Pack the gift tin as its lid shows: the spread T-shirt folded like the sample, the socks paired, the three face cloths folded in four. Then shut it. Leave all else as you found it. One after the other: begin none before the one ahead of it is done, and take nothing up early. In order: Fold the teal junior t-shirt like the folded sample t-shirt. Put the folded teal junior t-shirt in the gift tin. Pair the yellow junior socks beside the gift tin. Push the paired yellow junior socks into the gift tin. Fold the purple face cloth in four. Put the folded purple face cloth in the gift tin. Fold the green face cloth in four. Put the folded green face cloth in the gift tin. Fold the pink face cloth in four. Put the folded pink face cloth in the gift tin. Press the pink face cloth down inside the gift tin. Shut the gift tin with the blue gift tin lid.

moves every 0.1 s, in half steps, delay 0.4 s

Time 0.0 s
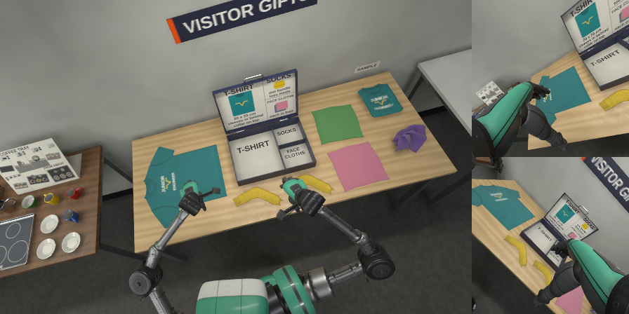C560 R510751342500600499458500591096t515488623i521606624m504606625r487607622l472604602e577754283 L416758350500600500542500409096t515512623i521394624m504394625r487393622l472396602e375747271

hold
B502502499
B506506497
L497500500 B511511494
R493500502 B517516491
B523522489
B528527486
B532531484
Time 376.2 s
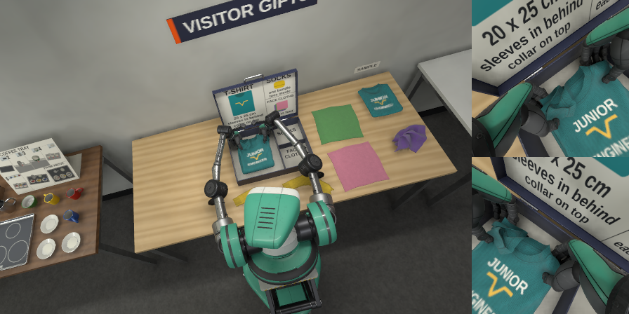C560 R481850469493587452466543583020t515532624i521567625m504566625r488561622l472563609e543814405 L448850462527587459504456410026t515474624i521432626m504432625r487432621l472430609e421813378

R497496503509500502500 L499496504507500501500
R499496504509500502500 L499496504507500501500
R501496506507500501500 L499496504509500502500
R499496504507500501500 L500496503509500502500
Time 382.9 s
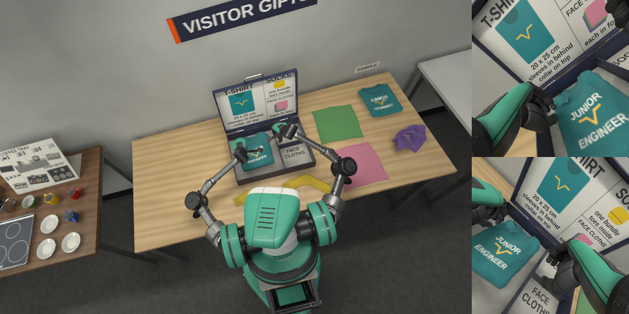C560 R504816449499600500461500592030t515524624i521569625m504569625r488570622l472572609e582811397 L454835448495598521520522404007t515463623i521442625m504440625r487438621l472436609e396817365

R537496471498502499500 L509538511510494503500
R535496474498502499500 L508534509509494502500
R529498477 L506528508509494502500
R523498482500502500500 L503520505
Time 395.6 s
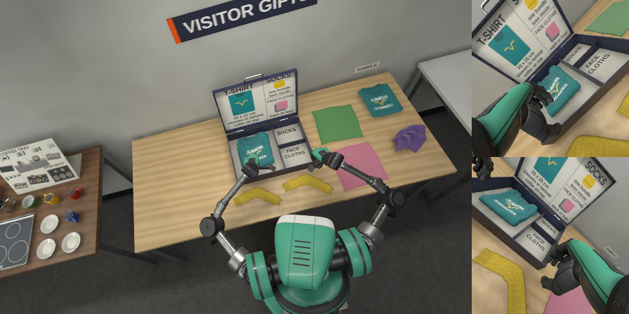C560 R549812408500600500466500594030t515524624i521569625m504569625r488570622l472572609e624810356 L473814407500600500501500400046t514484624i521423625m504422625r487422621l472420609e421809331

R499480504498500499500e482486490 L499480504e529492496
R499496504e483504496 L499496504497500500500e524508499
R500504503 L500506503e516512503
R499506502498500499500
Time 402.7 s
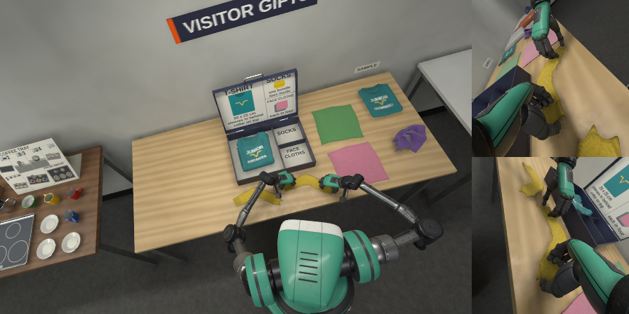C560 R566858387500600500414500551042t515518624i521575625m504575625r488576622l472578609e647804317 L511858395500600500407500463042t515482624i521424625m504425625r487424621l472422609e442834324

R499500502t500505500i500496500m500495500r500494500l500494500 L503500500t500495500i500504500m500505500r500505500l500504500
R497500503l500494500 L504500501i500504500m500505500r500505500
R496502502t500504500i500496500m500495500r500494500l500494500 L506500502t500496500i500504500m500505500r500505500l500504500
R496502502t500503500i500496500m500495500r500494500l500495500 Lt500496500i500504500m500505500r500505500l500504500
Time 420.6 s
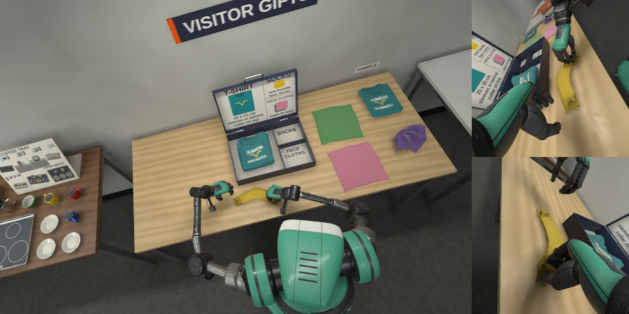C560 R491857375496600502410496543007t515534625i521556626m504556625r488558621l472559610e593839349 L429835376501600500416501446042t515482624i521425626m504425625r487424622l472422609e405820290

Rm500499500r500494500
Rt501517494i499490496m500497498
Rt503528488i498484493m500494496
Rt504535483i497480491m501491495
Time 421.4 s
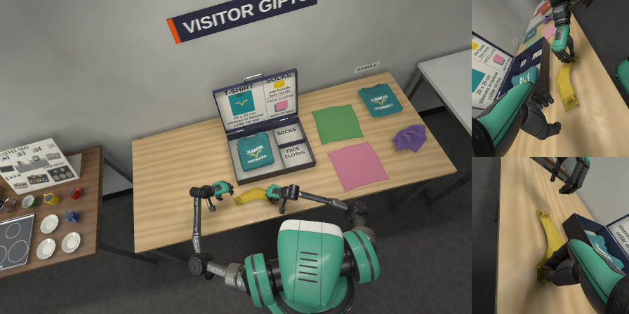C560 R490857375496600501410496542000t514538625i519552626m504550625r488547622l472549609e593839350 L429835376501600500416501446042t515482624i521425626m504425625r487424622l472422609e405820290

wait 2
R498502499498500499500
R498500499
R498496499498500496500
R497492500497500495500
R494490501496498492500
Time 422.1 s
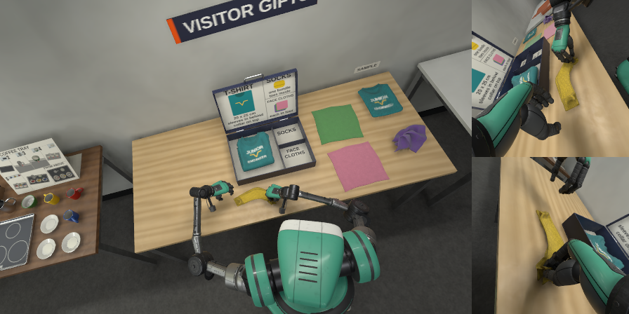C560 R490857375496600501410496543000t515538625i522551626m504550625r488547622l472549609e592838350 L429835376501600500416501446042t515482624i521425626m504425625r487424622l472422609e405820290

R496488502496498492500
R496488502498498493500
R496488502497498495500
R494490501495498493500
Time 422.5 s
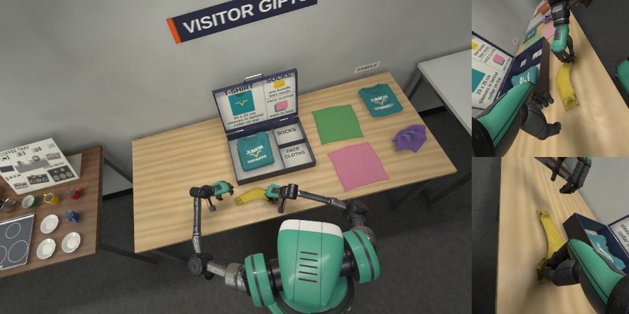C560 R489856375501600499409501542000t515538625i522551626m504550625r488547622l472549609e590837351 L429835376501600500416501446042t515482624i521425626m504425625r487424622l472422609e405820290

R494490501498498493500
R496492502498500493500
R496492502496500492500
R493492502496498492500
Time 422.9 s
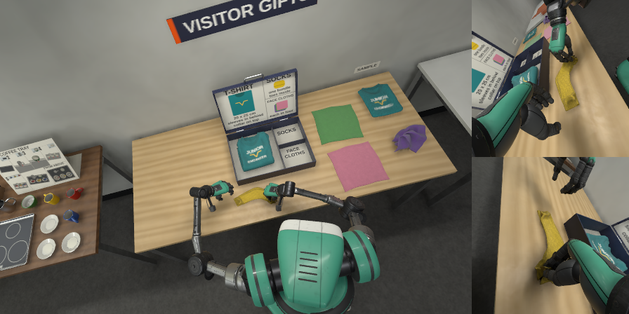C560 R489853376506600497409506541000t515538625i522551626m504550625r488547622l472549609e586835354 L429835376501600500416501446042t515482624i521425626m504425625r487424622l472422609e405820290

R493496502498498493500
R493496502497498495500
R493496502497498495500
R493496502498496493500
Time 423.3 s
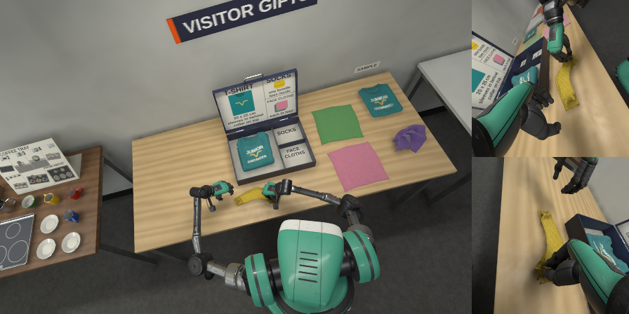C560 R488852376511599495409512540000t515538625i522551626m504550625r488547622l472549609e582833355 L429835376501600500416501446042t515482624i521425626m504425625r487424622l472422609e405820290

R493496502498496493500
R492494504498496493500
R490496502497498495500
R490496502498498493500
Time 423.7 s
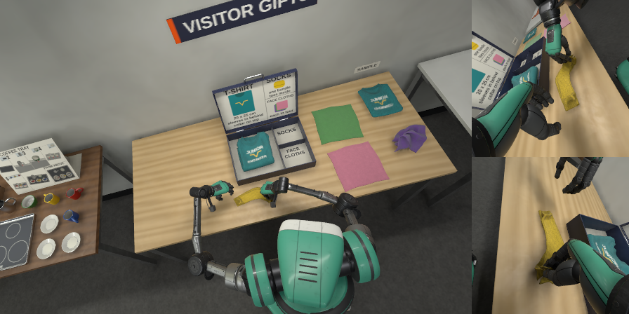C560 R486851377516598493409517538000t515538625i522551626m504550625r488547622l472549609e579831357 L429835376501600500416501446042t515482624i521425626m504425625r487424622l472422609e405820290

R492496504498498493500
R492496504498496493500
R492498504498496493500
R490498502497496495500e484482507
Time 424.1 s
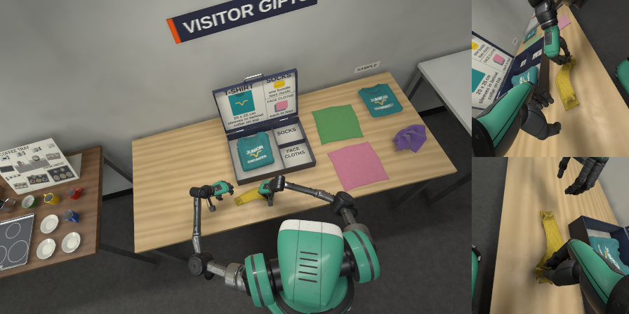C560 R485850377521597492409523535000t515538625i522551626m504550625r488547622l472549609e574828358 L429835376501600500416501446042t515482624i521425626m504425625r487424622l472422609e405820290

R490498502497498495500e487476510
R492496504498498493500e487476510
R492498504498498493500e485478508 L500500500
R490498502497496495500
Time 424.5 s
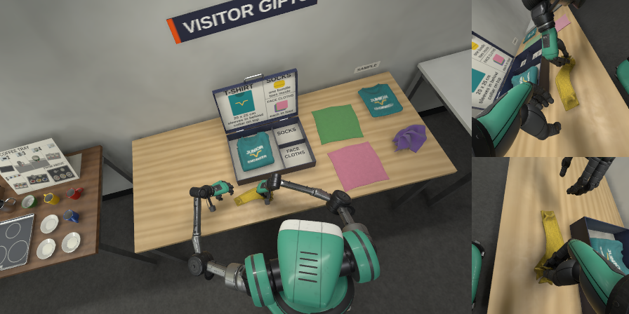C560 R483850378526596490410528532000t515538625i522551626m504550625r488547622l472549609e570825359 L429835376501600500416501446042t515482624i521425626m504425625r487424622l472422609e405820290

R492498504498496493500
R493500502498498493500
R492500501498498493500
R493502502498498493500
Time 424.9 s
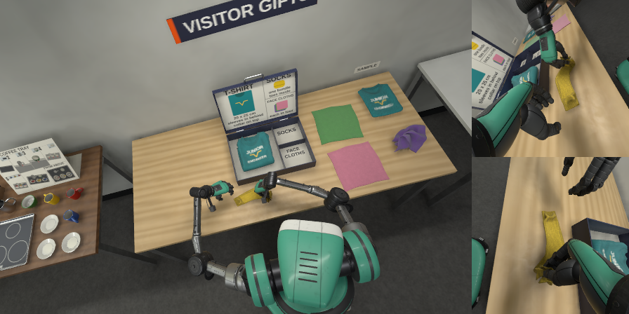C560 R481850379531594489410533530000t515538625i522551626m504550625r488547622l472549609e567821361 L429835377501600500416501446042t515482624i521425626m504425625r487424622l472422609e405820290

R492502504498498493500
R492502504498498493500
R493502502498498493500
R493504502498496493500
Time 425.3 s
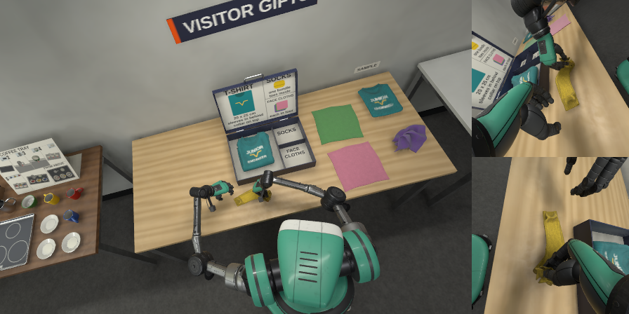C560 R480850379537592488412539528000t515538625i522551626m504550625r488547622l472549609e563819361 L429835377501600500416501446042t515482624i521425626m504425625r487424622l472422609e405820290

R493504502498496493500
R492506501498498493500
R492506504498498493500
R492504504498498493500
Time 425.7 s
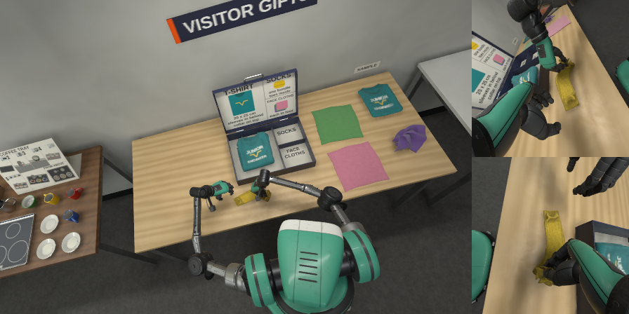C560 R478851380542590487414544525000t515539625i522551626m504550625r488547622l472549609e559817360 L429835377501600500416501446042t515482624i521425626m504425625r487424622l472422609e405820290

R493504502498498493500e484480500
R494506501499498494500
R495504503501498496500e489482501
R494504501500498497500e492484501
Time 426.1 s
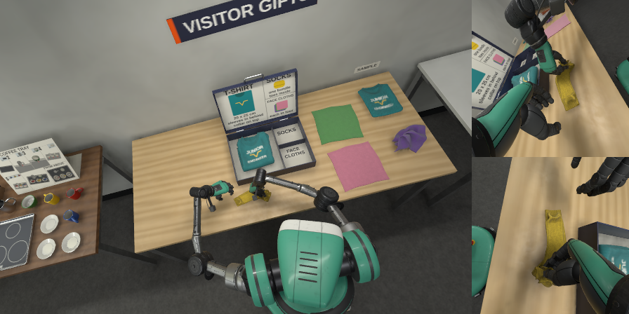C560 R477852380547587487416549523000t515539625i522551626m504550625r488547622l472549609e554815360 L429835377501600500416501446042t515482624i521425626m504425625r487424622l472422609e405820290

Re495484503
R500500500498500499500
hold
hold
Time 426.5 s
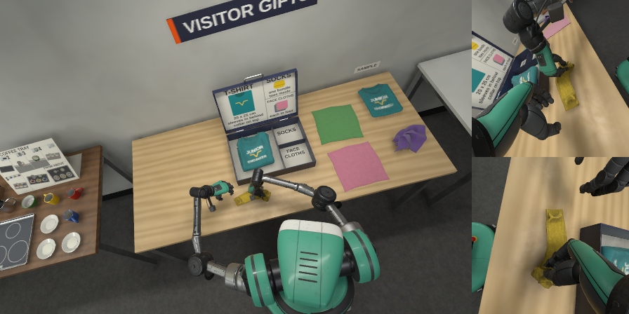C560 R476853381550585487417552522000t515539625i522551626m504550625r488547622l472549609e552811360 L429835377501600500416501446042t515482624i521425626m504425625r487424622l472422609e405820290

hold
hold
R497502500500498503500e502494504
R493504502e502492504
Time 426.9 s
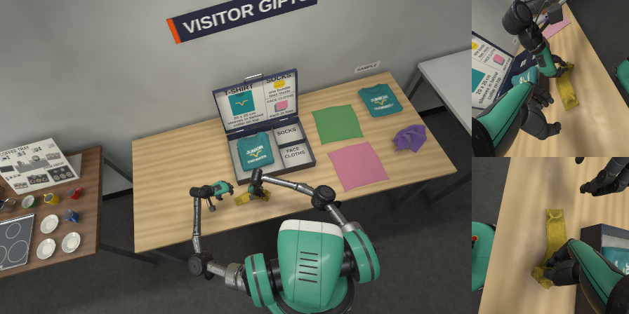C560 R476853381551585486418553521000t515539625i522551626m504550625r488547622l472549609e551810360 L429835377501600500416501446042t515482624i521425626m504425625r487424622l472422609e405820290

R492504504502498504500e500492503
R492504501502498504500e502494501
R494502501e503494500
hold
hold
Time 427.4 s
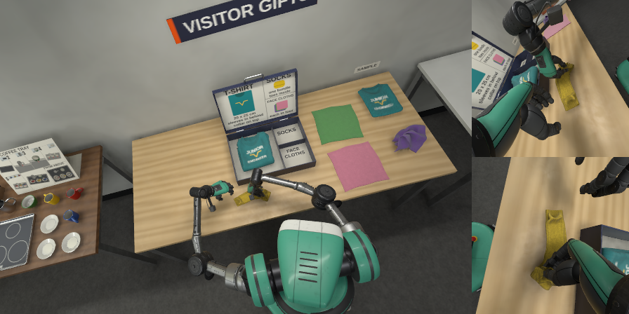C560 R474854381550586487416551520000t515539625i522551626m504550625r488547622l472549609e552809360 L429835377501600500416501446042t515482624i521425626m504425625r487424622l472422609e405820290

hold
R500498500501500506500t504530486i498483492m500494497r500502500l500501501
R500498500501498508500t502515493i499495497m500503499r499507500l499507501e519498508
R500498500502498510500t501496498i500509499m500511500r499519502l499514501
R500498503502500510500t501489500i501512500m501511500r500513500l500515500e519494508
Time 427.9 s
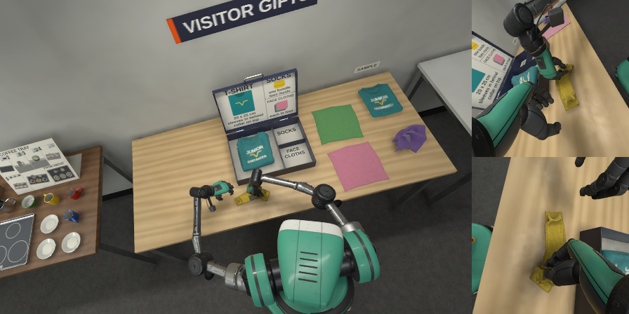C560 R474854381549587488416550520000t515539625i522551626m504550625r488547622l472549609e552808360 L429835377501600500416501446042t515482624i521425626m504425625r487424622l472422609e405820290

R499498502502500510500t501486501i500513499m500513501r501507499
R500498500502500510500t500491501i500508500m500507501r501504499l501506499
R498500499502498510500t500497500i500502500r500504500
R499498502502498507500
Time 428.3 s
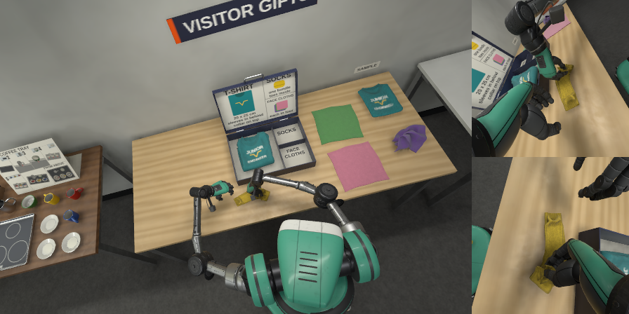C560 R473854382544589490413545520003t515539623i521556625m504557624r487559623l471559610e555808362 L429835377501600500416501446042t515482624i521425626m504425625r487424622l472422609e405820290

R500498500502500504500
R501500498500500503500
hold
hold
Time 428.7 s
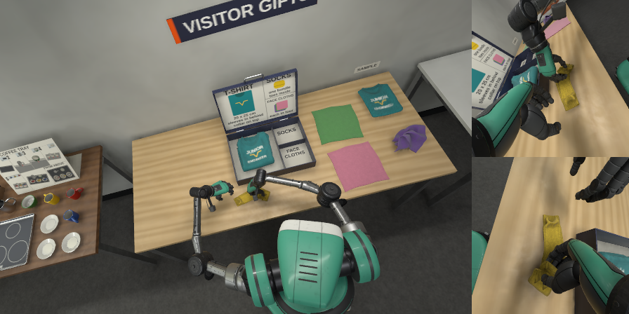C560 R473854382538592491410539520023t515528624i521566625m504566625r488565622l472567609e559809363 L429835377501600500416501446042t515482624i521425626m504425625r487424622l472422609e405820290

R499498502
R499498502500500503500
R497498500501500506500
R499500502502498507500
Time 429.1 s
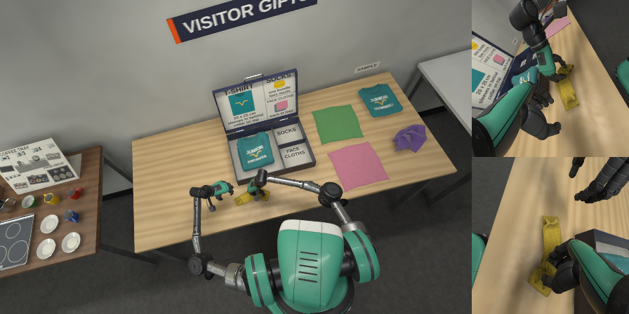C560 R473854382536593492409537520023t515528624i521566625m504566626r487566622l472568609e560809363 L429835377501600500416501446042t515482624i521425626m504425625r487424622l472422609e405820290

R497500503502498507500
R496500502502498510500
R494498501502498510500
R496498502502498510500
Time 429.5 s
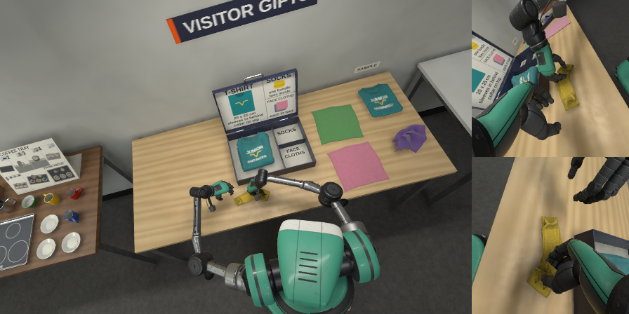C560 R472854382534594492408535520023t515528624i521566625m504566626r487566622l472568609e561810363 L429835377501600500416501446042t515482624i521425626m504425625r487424622l472422609e405820290

R495500503502500510500
R495500503501498508500
R493498502501498508500
R496498502502498510500
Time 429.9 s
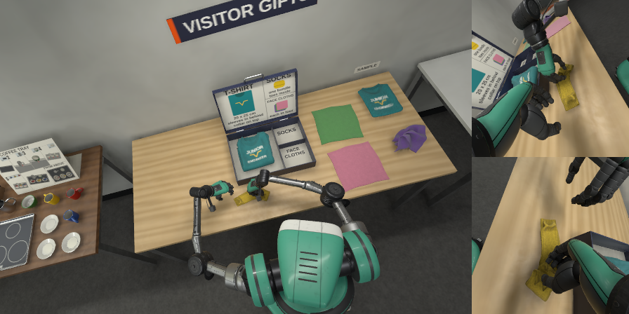C560 R471854383528596494406528519023t515528624i521566625m504566626r487566622l472568609e563811363 L429835377501600500416501446042t515482624i521425626m504425625r487424622l472422609e405820290

R496500502502498510500
R495500503502498510500
R493500502502498510500
R493500502502500510500
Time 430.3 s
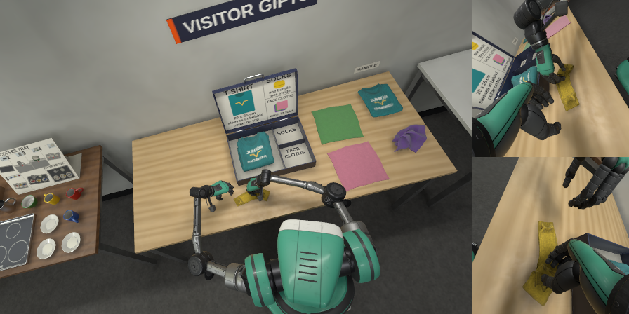C560 R469854383521598495404522518023t515528624i521566625m504566626r487566622l472568609e565813363 L429835377501600500416501446042t515482624i521425626m504425625r487424622l472422609e405820290

R493500502501500508500
R492498504501498508500
R492498504502498510500
R492498504502498510500
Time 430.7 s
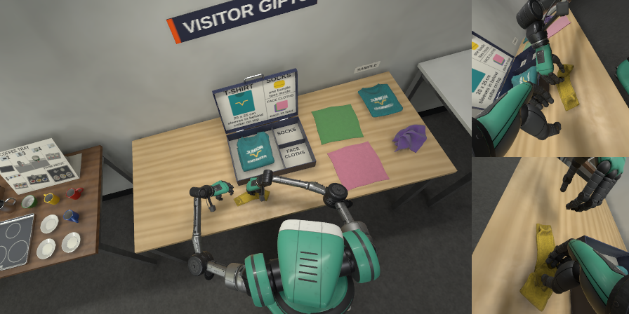C560 R468854384514599497402515517023t515528624i521566625m504566626r487566622l472568609e567815363 L429835377501600500416501446042t515482624i521425626m504425625r487424622l472422609e405820290

R490500502502498510500
R487500503502498510500
R486500504501498508500
R489498504501498508500
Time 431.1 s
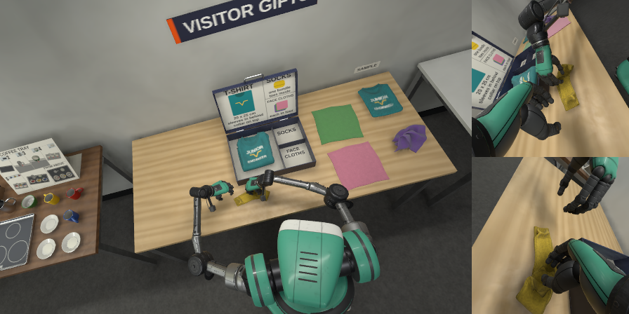C560 R466854385508600498402508516023t515528624i521566625m504566626r487566622l472568609e568816363 L429835377501600500416501446042t515482624i521425626m504425625r487424622l472422609e405820290

R490498502502498510500
R490498502502498510500
R492498501502498510500
R494496501501500508500
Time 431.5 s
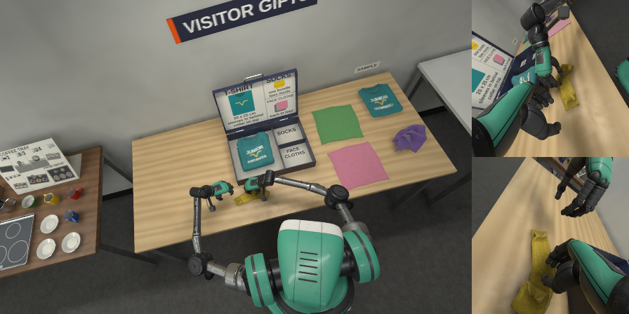C560 R463854386501600499401501514023t515528624i521566625m504566626r487566622l472568609e568818362 L429835377501600500416501446042t515482624i521425626m504425625r487424622l472422609e405820290

R497488500499502507500
R498480499501502506500
R500474497502502504500e508488506
R499470494500504503500
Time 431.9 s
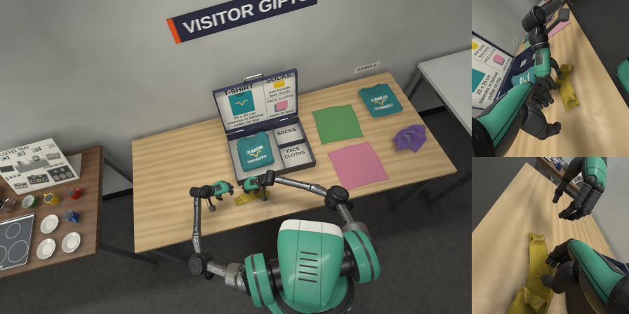C560 R461854386494600501401494513023t515528624i521566625m504566626r487566622l472568609e569819362 L429835377501600500416501446042t515482624i521425626m504425625r487424622l472422609e405820290

R501474496500504503500
R501480496500504503500
R502484494500504503500
R504486495502506501500
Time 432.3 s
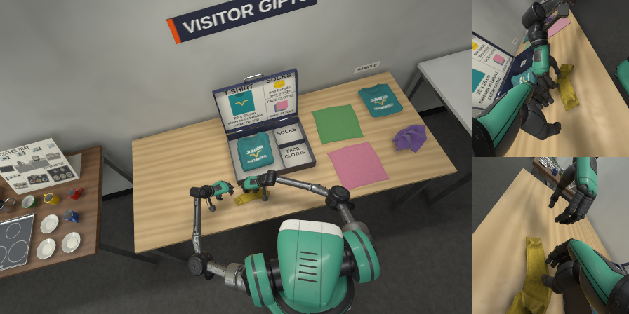C560 R460849386490600501402490515023t515528624i521566625m504566626r487566622l472568609e570818363 L429835377501600500416501446042t515482624i521425626m504425625r487424622l472422609e405820290

R507488495502506501500
R509490495
R512490495499504502500
R512490495499506502500
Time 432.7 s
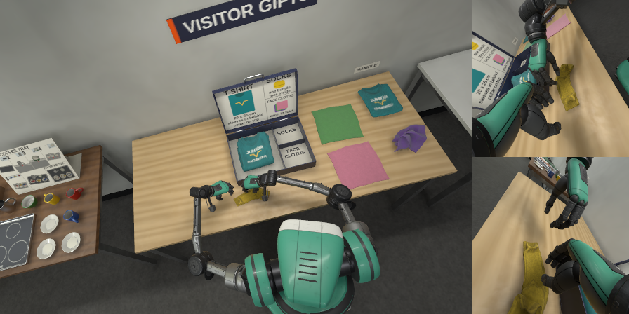C560 R461845385488599502402488518023t515528624i521566625m504566626r487566622l472568609e571817363 L429835377501600500416501446042t515482624i521425626m504425625r487424622l472422609e405820290

R514490493502506501500
R516492493502506501500
R519492493
R521492494499506502500
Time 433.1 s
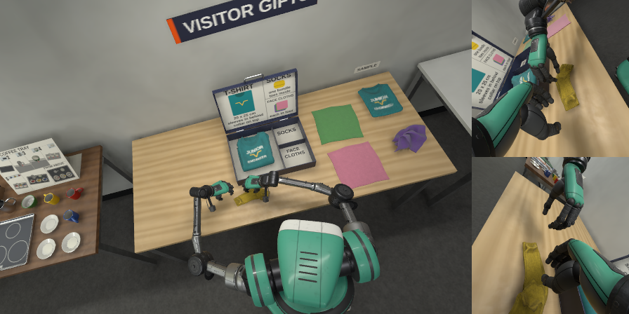C560 R463843384488599502403487522023t515528624i521566625m504566626r487566622l472568609e574817363 L429835377501600500416501446042t515482624i521425626m504425625r487424622l472422609e405820290

R522492492502506501500
R525494492502506501500
R526494491500504500500
R528494492499504502500
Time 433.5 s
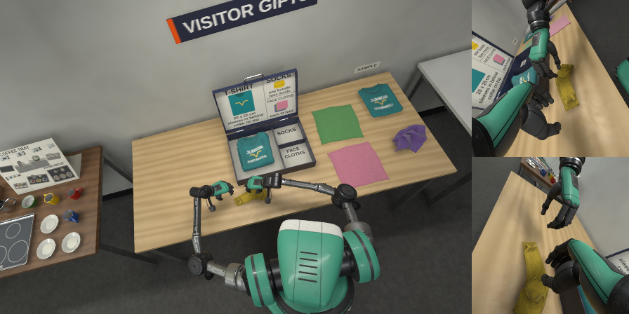C560 R466841383487599503404486525023t515528624i521566625m504566626r487566622l472568609e578817363 L429835377501600500416501446042t515482624i521425626m504425625r487424622l472422609e405820290

R529494490499506502500
R532496493502506501500
R533496491502506501500
R535496490
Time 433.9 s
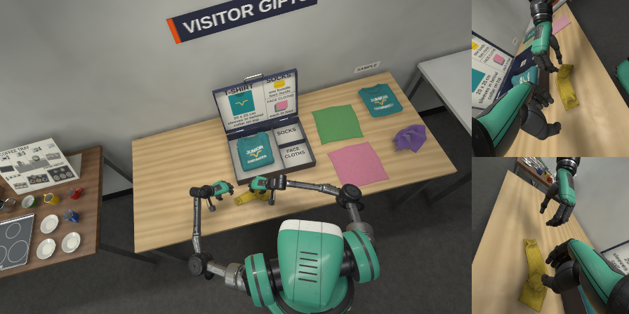C560 R471840381486599504405485529023t515528624i521566625m504566626r487566622l472568609e584818363 L429835377501600500416501446042t515482624i521425626m504425625r487424622l472422609e405820290

R536496491500504500500
R536498491500506500500
R533500491499506502500
R529498490e532496493
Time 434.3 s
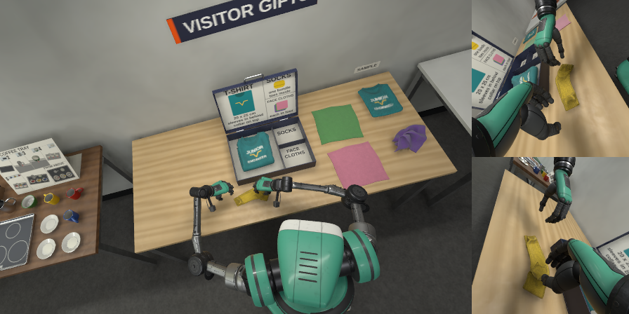C560 R478839379484599506407483533023t515528624i521566625m504566626r487566622l472568609e591819361 L429835377501600500416501446042t515482624i521425626m504425625r487424622l472422609e405820290

R524498494500502500500
R517498496
R508500499500502500500
hold
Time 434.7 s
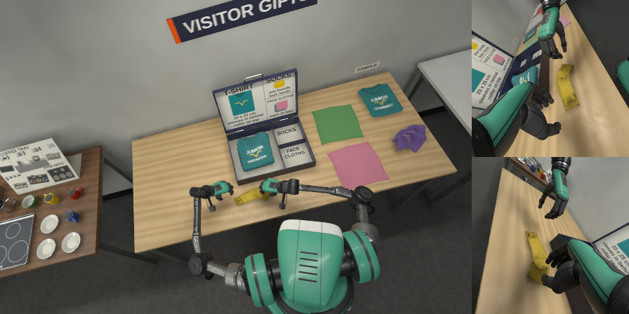C560 R485839377484598506409483537023t515528624i521566625m504566626r487566622l472568609e598819359 L429835377501600500416501446042t515482624i521425626m504425625r487424622l472422609e405820290

hold
hold
R498502499
R497506497500498497500
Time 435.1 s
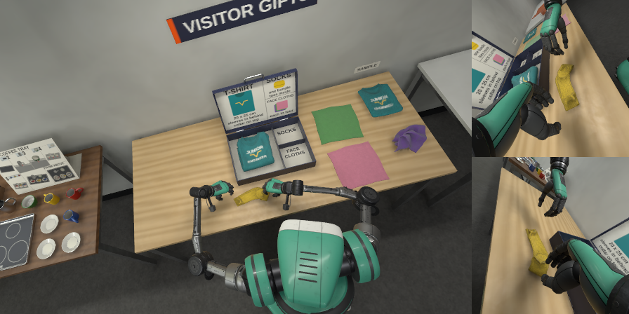C560 R488839377483598506409482538023t515528624i521566625m504566626r487566622l472568609e601819359 L429835377501600500416501446042t515482624i521425626m504425625r487424622l472422609e405820290

R496512499498498496500
R494514501497498495500
R493518499498498493500
R491518498498496493500
R491518498498496493500
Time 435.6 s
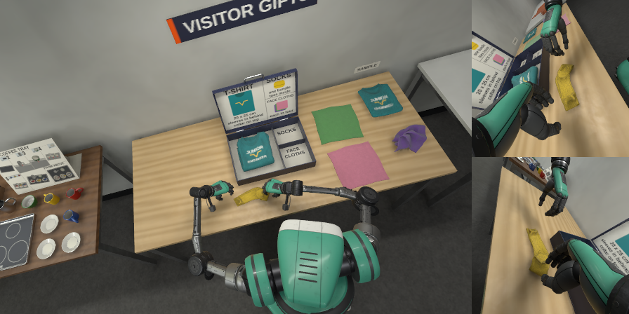C560 R488840377485599506408484537023t515528624i521566625m504566626r487566622l472568609e600819359 L429835377501600500416501446042t515482624i521425626m504425625r487424622l472422609e405820290

R493518499496498492500
R493518499496498492500
R490518499498496493500
R490518499498496493500
